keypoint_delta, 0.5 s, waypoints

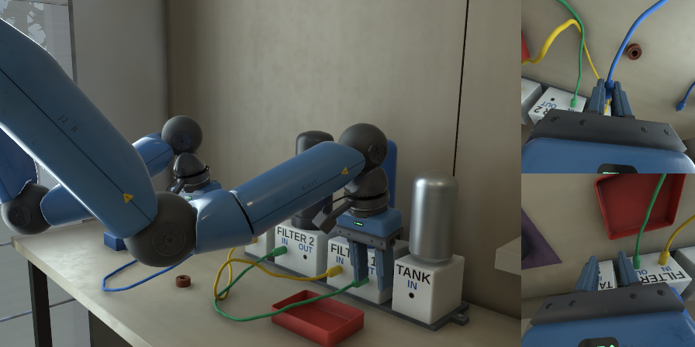R 188 317 756, 15 98 14, -67 0 74, 36. L -101 316 936, 19 96 18, -81 5 59, 16. Base. Camera 410, 0 19 98, 100 -1 0

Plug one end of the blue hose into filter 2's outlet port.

R500500500 L616504469507500485477504499 B500500500
